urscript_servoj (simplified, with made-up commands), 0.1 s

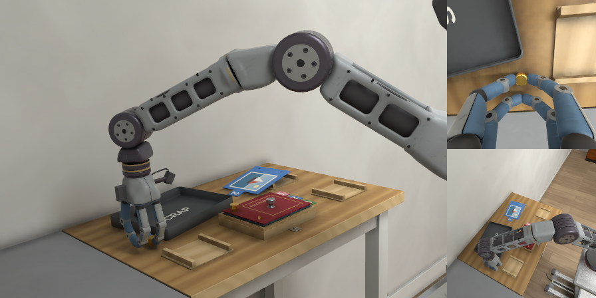R joints -33 50 66 -1 65 -144, 891 377 23, 0 -1 -100, -100 5 0, 15, tips 19 -15 146, 18 15 146, -18 5 143, -18 -5 143. Torso joints 374. Base. Camera -68 998 492, 72 -65 -24, -68 -73 -6
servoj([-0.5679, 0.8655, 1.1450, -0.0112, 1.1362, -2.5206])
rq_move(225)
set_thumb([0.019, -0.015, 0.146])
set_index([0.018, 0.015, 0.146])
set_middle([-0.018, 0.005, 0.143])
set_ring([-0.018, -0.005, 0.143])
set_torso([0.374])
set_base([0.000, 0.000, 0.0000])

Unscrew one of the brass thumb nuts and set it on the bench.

servoj([-0.5673, 0.8661, 1.1561, -0.0109, 1.1211, -2.5215])
rq_move(255)
set_thumb([0.019, 0.002, 0.138])
set_index([0.018, -0.010, 0.134])
set_middle([-0.018, -0.009, 0.135])
set_ring([-0.018, 0.009, 0.135])
